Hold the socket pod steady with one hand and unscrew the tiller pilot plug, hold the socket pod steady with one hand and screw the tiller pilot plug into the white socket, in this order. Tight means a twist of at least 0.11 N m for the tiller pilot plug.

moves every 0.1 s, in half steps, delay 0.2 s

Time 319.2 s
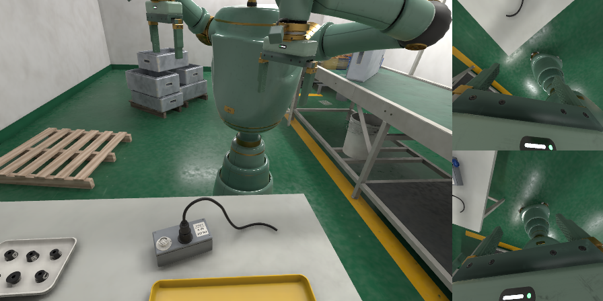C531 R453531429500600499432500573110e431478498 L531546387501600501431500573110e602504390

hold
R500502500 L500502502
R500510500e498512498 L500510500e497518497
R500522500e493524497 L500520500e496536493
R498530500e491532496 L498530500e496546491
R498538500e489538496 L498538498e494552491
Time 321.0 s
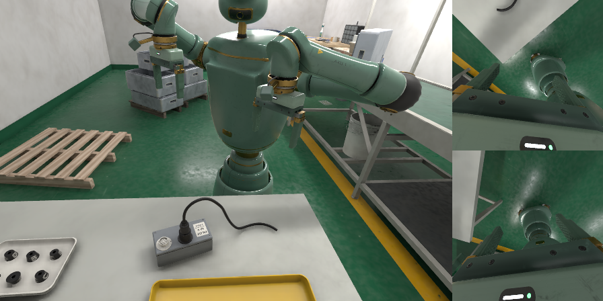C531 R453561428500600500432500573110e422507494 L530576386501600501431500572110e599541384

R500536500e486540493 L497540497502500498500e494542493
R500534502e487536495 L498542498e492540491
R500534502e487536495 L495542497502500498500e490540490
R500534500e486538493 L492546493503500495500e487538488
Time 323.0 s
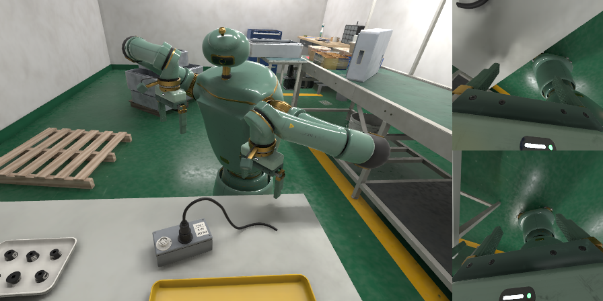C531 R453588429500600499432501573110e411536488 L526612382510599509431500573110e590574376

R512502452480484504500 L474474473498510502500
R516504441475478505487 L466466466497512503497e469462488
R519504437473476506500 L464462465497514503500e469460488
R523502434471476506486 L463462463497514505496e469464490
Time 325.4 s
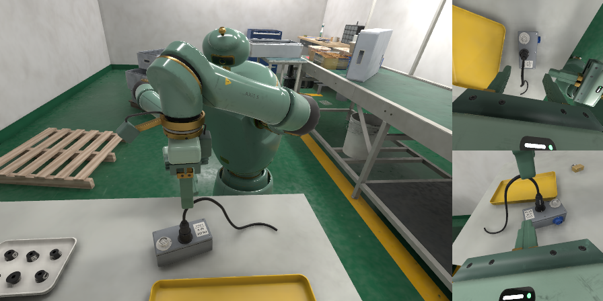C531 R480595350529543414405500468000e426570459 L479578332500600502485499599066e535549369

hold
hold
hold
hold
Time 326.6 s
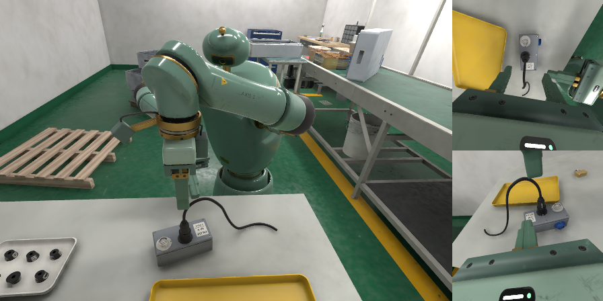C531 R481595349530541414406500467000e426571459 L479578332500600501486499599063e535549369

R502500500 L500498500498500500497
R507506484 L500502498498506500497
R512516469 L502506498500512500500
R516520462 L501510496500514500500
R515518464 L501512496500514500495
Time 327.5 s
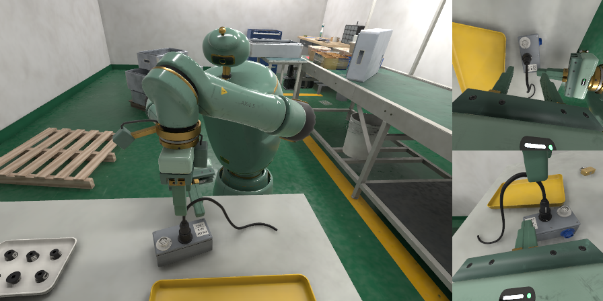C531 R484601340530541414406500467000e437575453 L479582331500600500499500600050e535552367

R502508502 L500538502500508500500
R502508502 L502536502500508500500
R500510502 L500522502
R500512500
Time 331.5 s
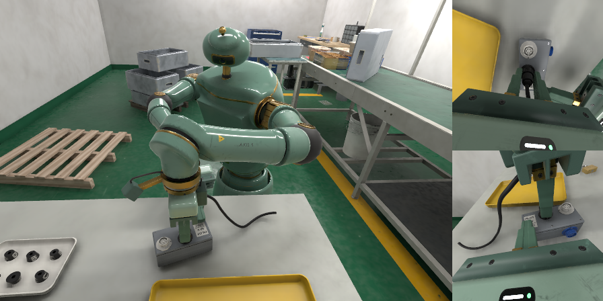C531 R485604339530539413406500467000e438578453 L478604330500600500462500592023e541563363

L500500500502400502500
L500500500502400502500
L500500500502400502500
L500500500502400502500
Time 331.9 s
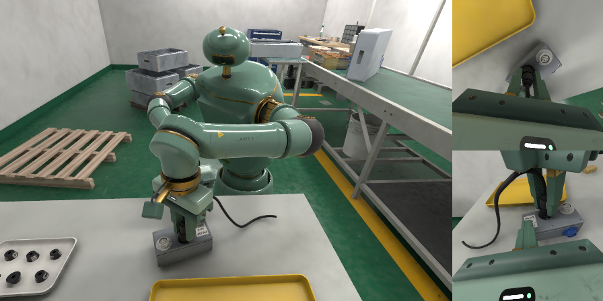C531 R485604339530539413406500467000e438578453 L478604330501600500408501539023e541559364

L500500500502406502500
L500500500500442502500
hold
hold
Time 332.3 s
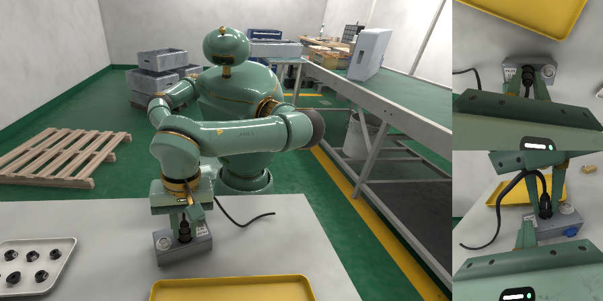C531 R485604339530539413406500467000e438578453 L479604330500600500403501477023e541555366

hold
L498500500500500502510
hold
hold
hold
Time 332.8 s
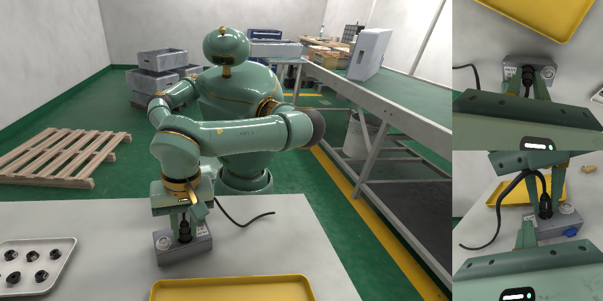C531 R485604339530539413406500467000e438578453 L478604330500600501403500476033e541555366

L502502500500524500500
L502502500498568500500
L500500498498598500500
L500502498500608498500
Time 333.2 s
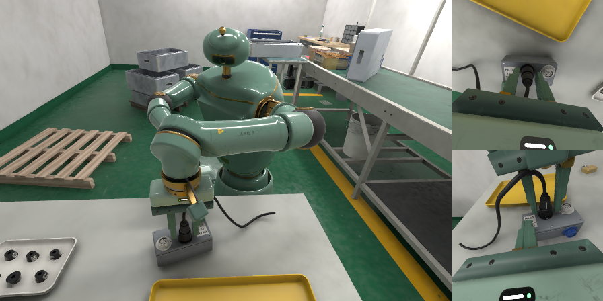C531 R485604339530539413406500467000e438578453 L478604330500600501400500491033e541557365

L500502500498608498500
L500502500498608500500
L500502500500608500500
L500502498500608500500
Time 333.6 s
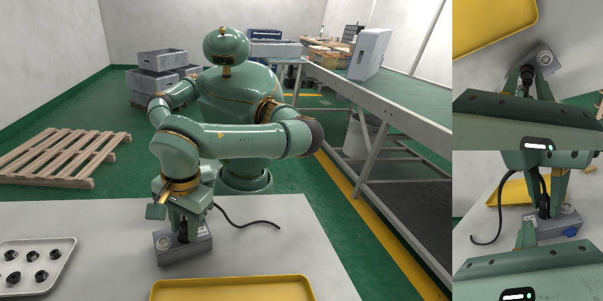C531 R485604339530539413406500467000e438578453 L478604330500600500426500567033e541562364

L500500498498608500500
L500500498498608500500
L500502500500608498500
L500502500500608498500
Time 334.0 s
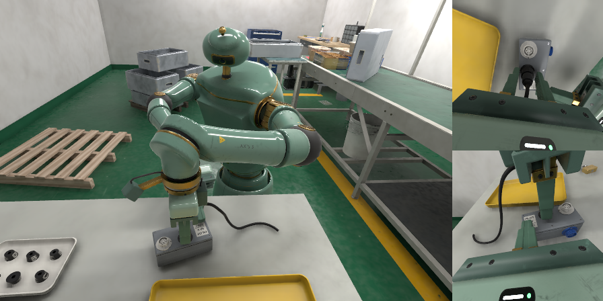C531 R485604339530539413406500467000e438578453 L478604330500600500501500600033e540567363

L500502500498608500500
L500502500498608500500
L500502498500582500500
L500502498500538500500
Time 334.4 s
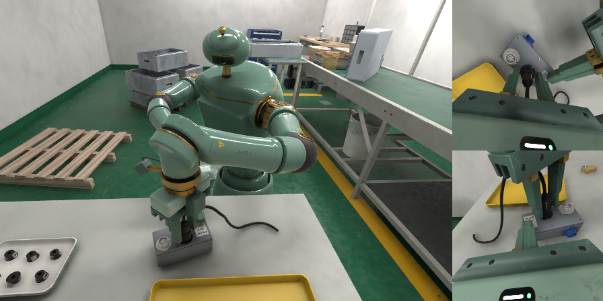C531 R485604340530539413406500467000e438578453 L478604330500600500575500566033e539572362

hold
hold
L500500500500500500494
hold
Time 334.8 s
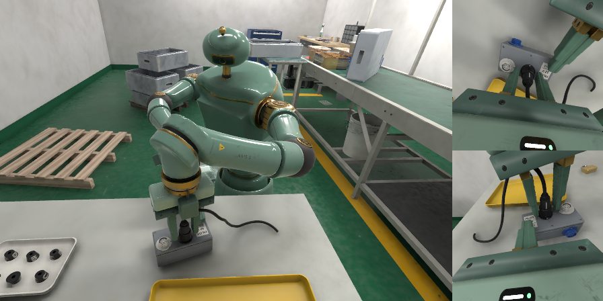C531 R485604339530539413406500467000e438578453 L478604330500600500590500543033e538573362

L500500498502500500494
L500502498
L500502498500500500494
hold
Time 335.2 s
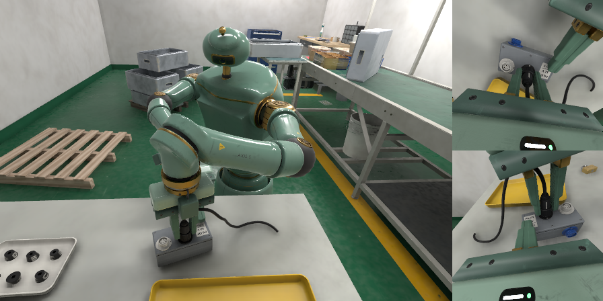C531 R485604340530539413406500467000e438578453 L478604330500600500590500543024e538573362

L500502498500474500494
L500502498500430500500
L500502498502400500500
L502502498502394500500
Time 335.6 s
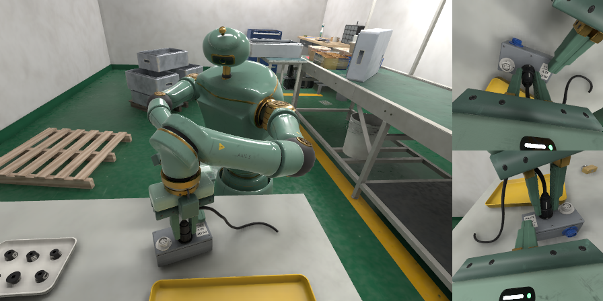C531 R485604340530539413406500467000e438578453 L478604330500600500582500557023e539571362

L502502500502392500500
L502502500502392500500
L500502500502392502500
L500502500502392502500
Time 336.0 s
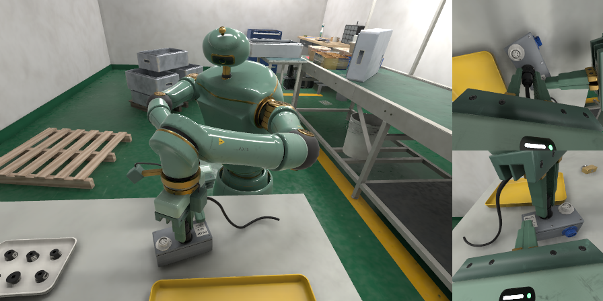C531 R484604340530539413406500467000e438578453 L478604330500600500514500599023e540566363

R500512500 L500502500502392502500
L500502500502392500500
L500502502502392500500
L500502502502392502500
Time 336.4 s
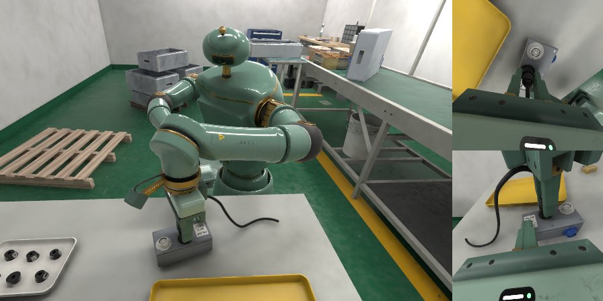C531 R485604339530539413406500467000e438578453 L478604330500600500436500576023e541561364

L500502502502392502500
L500500502502392502500
L500502502502418502500
L500502500502462502500
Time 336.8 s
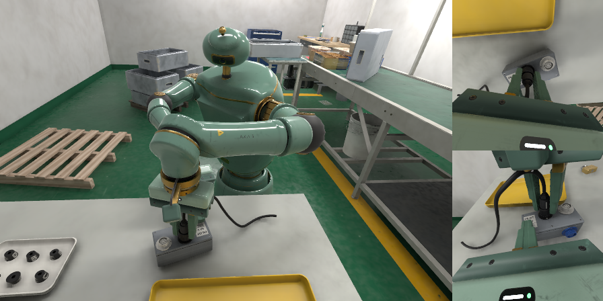C531 R484604339530539413406500467000e438578453 L478604330500600500400500503023e541556365

hold
hold
L500502500500502502510
hold
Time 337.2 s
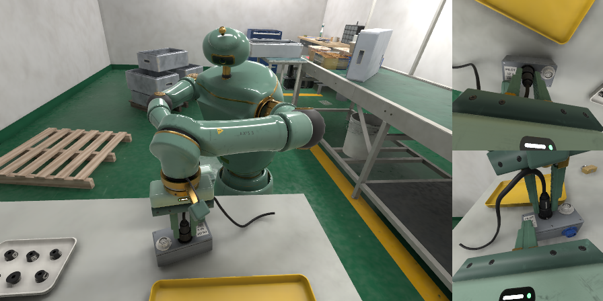C531 R484604339530539413406500467000e438578453 L479604330500600500403500476023e541555366

L498500500
L498500500500500500500
R500512502 L498500500500508500500
L500500500500546500500
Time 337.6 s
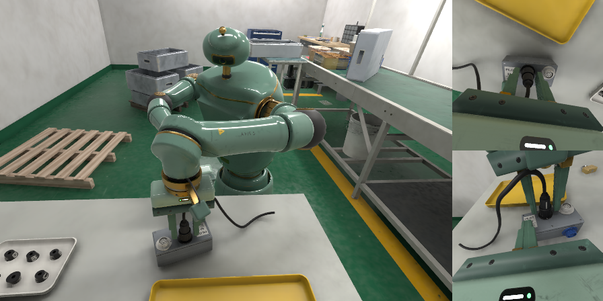C531 R485604339530539413406500467000e438578453 L479604330500600501403500476033e541556365

L500502500498588500500
L500502500498606500500
L500502500500608498500
L500502498500608498500
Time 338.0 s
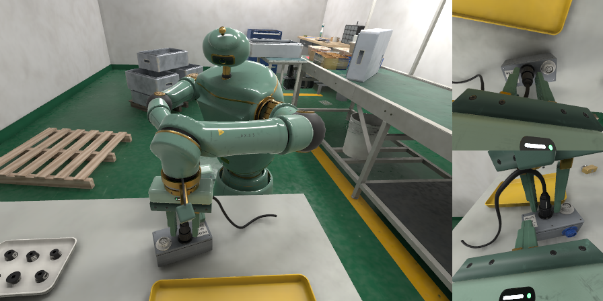C531 R485604340530539413406500467000e438578453 L478604330499600500402499522033e541559364

L500502498498608500500
L500502500498608500500
L500500500500608500500
L500500498500608500500
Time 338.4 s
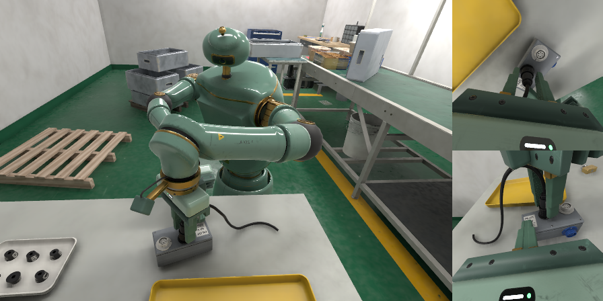C531 R485604340530539413406500467000e438578453 L478604330500600500451500587033e541564363

L500502498498606500500
L500502500498608500500
L500502500500608498500
L500502500500608498500
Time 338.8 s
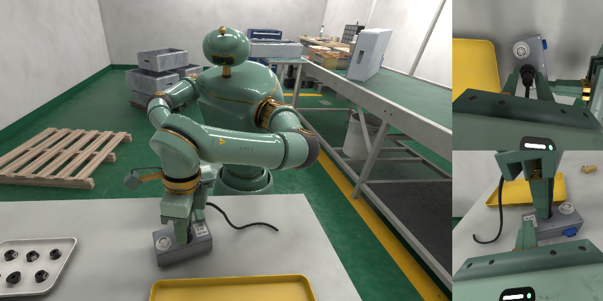C531 R485604340530539413406500467000e438578453 L478603330499600500532500595033e540569362

L500502500498600500500
L502502498498560500500
L502502498500520500500
hold
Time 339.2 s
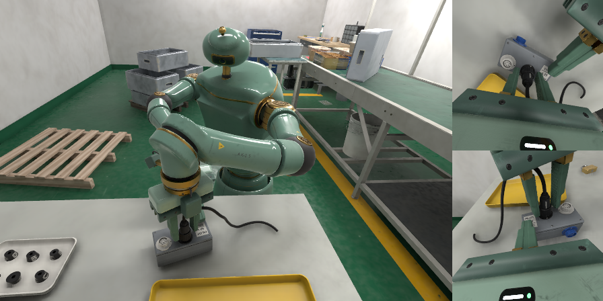C531 R485604340530539413406500467000e438578453 L478604330500600500588500547033e538573362

L500500500500498500494
hold
L500502498502500500494
hold
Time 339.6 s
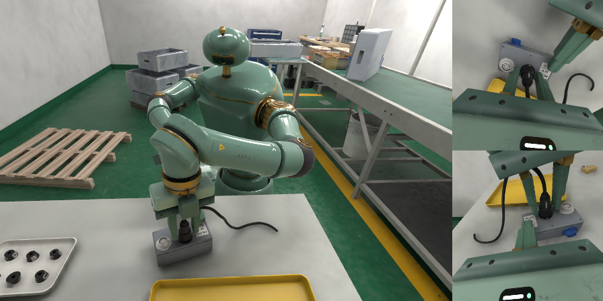C531 R485604340530539413406500467000e438578453 L479604330500600500590500544027e538573362

L500502498500500500494
hold
L500502498500492500494
L500502498500454500500
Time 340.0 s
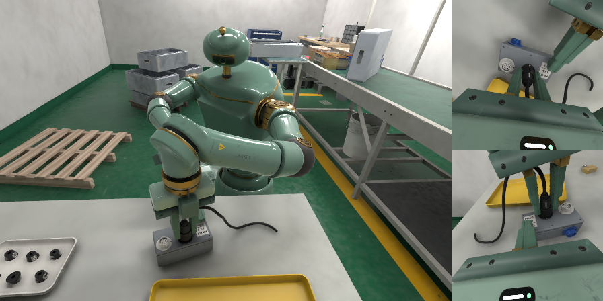C531 R485604340530539413406500467000e438578453 L479603330500600500590500544023e538573362

L500502498500412500500
L500502498502394500500
L500502498502392500500
L500502498502392500500
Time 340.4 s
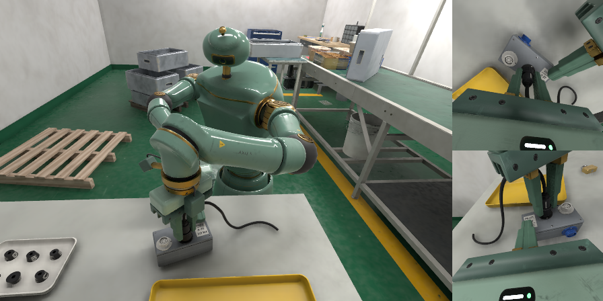C531 R485604340530539413406500467000e438578453 L479603330500600500553500585023e539569362

L500502498502392502500
L500502500502392502500
L500502500502392500500
L500502500502392500500
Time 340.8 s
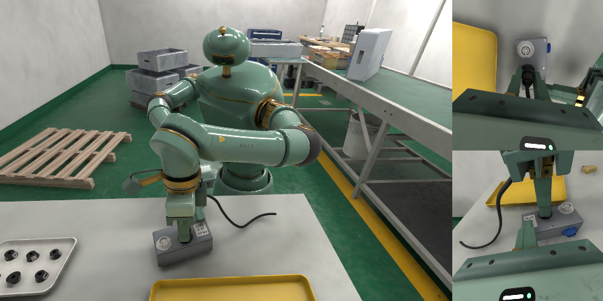C531 R485604340530539413406500467000e438578453 L478603330500600500472500596023e541564363

L500502500502392502500
L500502500502392502500
L500502500502392502500
L498502500502392502500
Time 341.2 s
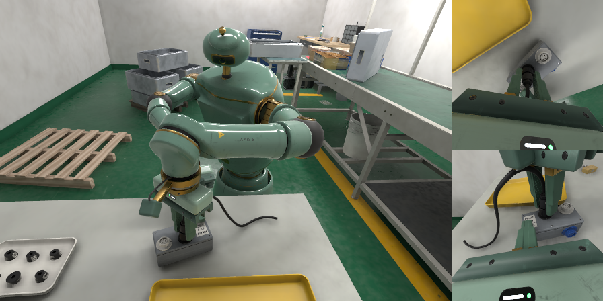C531 R485604340530539413406500467000e438578453 L479603330500600500410500544023e541559364

L498502500502400502500
L500502500500438502500
hold
hold
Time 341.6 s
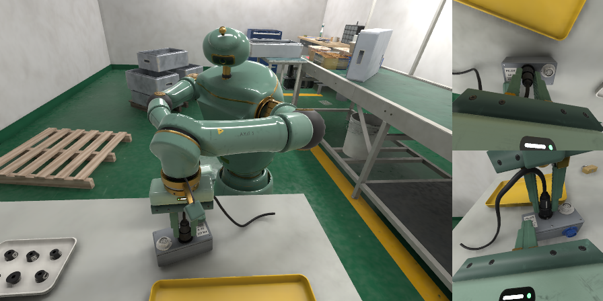C531 R485604340530539413406500467000e438578453 L479603330500600500403500477023e541556365

hold
L498502500500500500510
hold
hold
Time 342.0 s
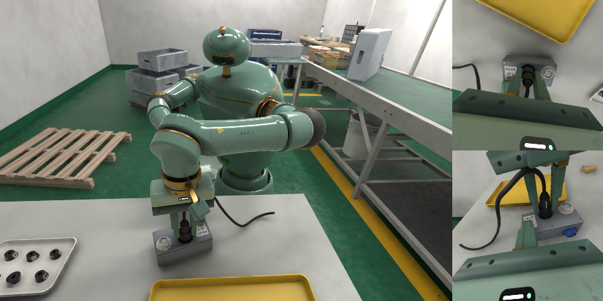C531 R485604340530539413406500467000e438578453 L479603330501600500403501475034e541555365

L500500498
L500500498500526500500
L500500498500570500500
L500502498500600500500
L500502500498608500500e503516495
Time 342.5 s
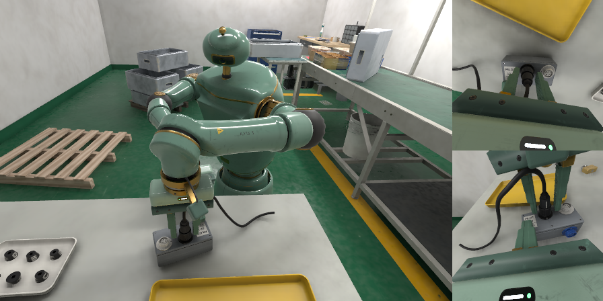C531 R485604340530539413406500467000e438578453 L478603330500600501400500491033e541557365

L500502500498608500500
L500502500500608500500
L500502498500608500500
L500502498498608500500
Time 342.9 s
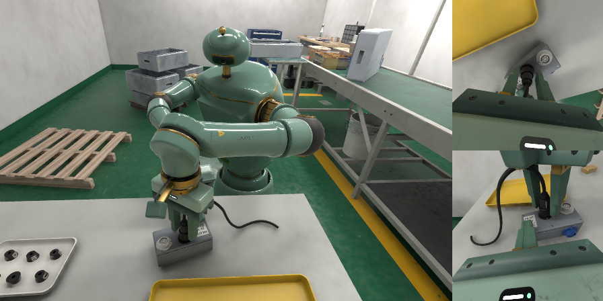C531 R485604340530539413406500467000e438578453 L478603330500600500426500568033e541561364

L502502500498608500500
L502502500498608498500
L500502498500608498500
L498502500500608500500
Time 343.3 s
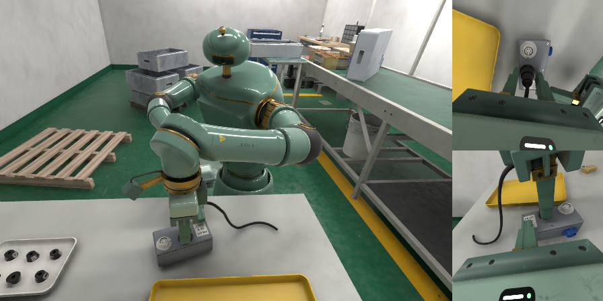C531 R485604340530539413406500467000e438578453 L479603330500600500501500600033e540566363

L500502500500606500500
L502500498498608500500
L500500498498582500500
L500502500500538500500
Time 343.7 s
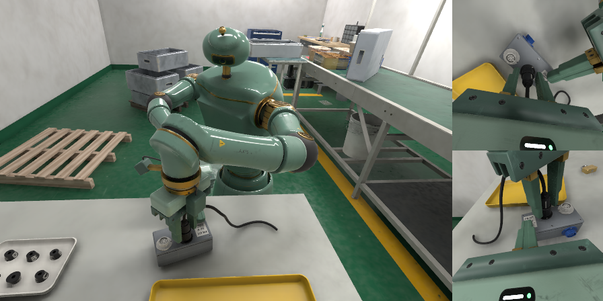C531 R485604340530539413406500467000e438578453 L479603330500600501575500566033e539571362

hold
hold
L500500498500500500494
hold
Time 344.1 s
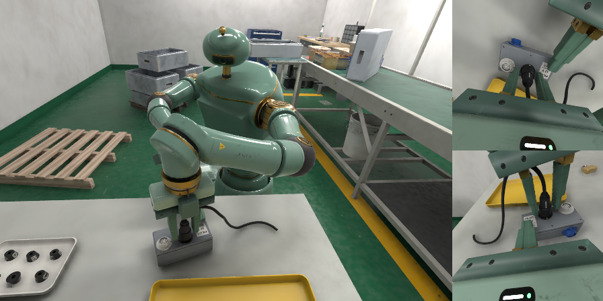C531 R485604340530539413406500467000e438578453 L479603330500600500590500543033e538572362

L500502500500500500494
hold
L500502500500498500494
hold
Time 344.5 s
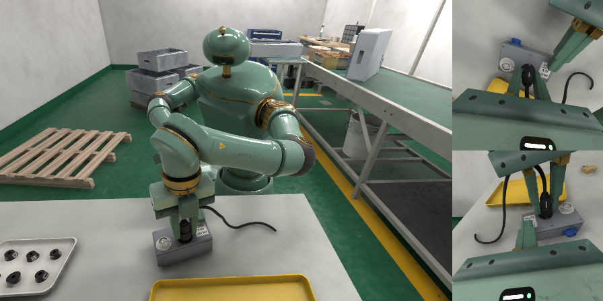C531 R485604340530539413406500467000e438578453 L479603330500600500590500543024e539572362

L500502500502476500494
L500502500502432500500
L500502500502400500500
L500502500502392500500
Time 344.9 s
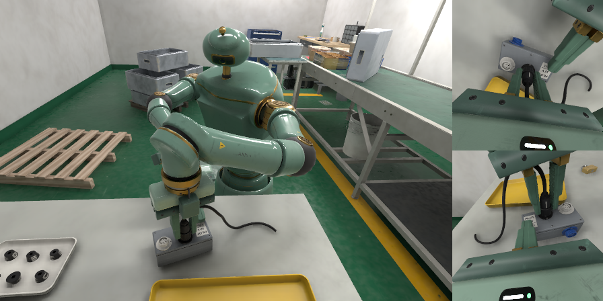C531 R485604340530539413406500467000e438578453 L479603330500600500582500557023e539571362

L500502500502392500500
L500502500502392502500
L500502500502392502500
L500502500502392502500
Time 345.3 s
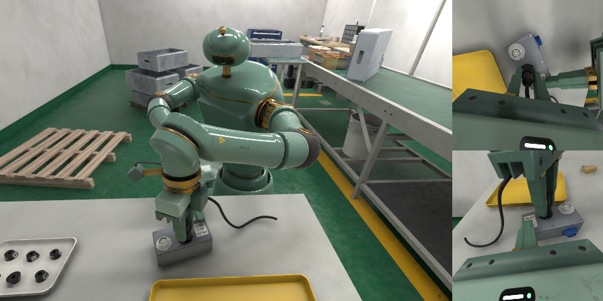C531 R485604340530539413406500467000e438578453 L479603330500600499513500599023e541565363

L500502500502392500500
L500502500504392501500
L500502500502392502500
L500502498502392502500
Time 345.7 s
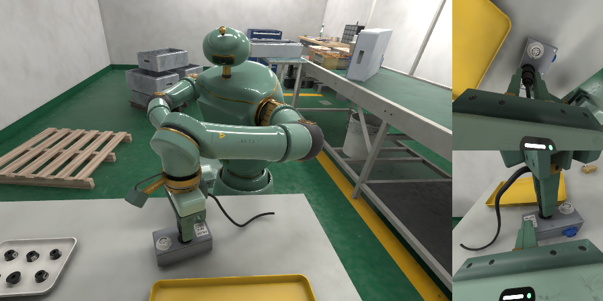C531 R485604340530539413406500467000e438578453 L479603330500600500435500576023e541561364

L500502498502392502500
L500502498502392502500
L500502498502418500500
L500502498500462500500
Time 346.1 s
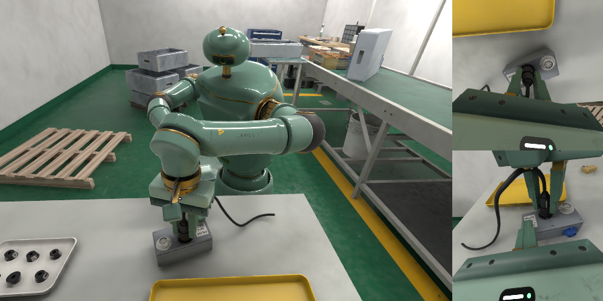C531 R485604340530539413406500467000e438578453 L478603330500600500400500503023e541556365

hold
hold
L500502498500500500510
hold
